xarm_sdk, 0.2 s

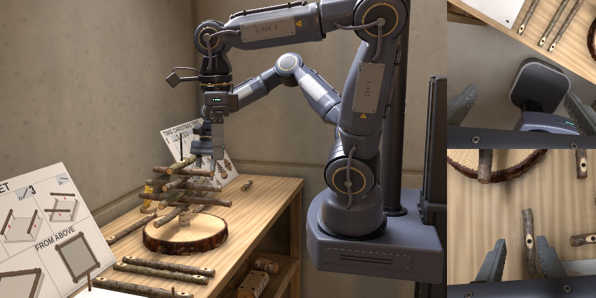R 565 -226 123, 2 36 -93, 100 -7 0, 38. L 331 329 342, 0 0 -100, 34 -94 0, 110. Base. Camera 29 1238 535, 30 -93 -20, -95 -30 -2
right.set_servo_cartesian([565.2, -226.3, 123.5, -179.8, -21.4, 86.2])
right.set_gripper_position(296)
left.set_servo_cartesian([331.0, 329.3, 342.3, -180.0, 0.0, 19.8])
left.set_gripper_position(850)
base.move(0.0, 0.0, 0.0)

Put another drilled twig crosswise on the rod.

right.set_servo_cartesian([575.5, -248.9, 82.6, -180.0, -21.0, 87.3])
left.set_servo_cartesian([331.1, 329.1, 342.4, -179.9, 0.0, 19.8])
base.move(-0.1, 0.0, 0.0)
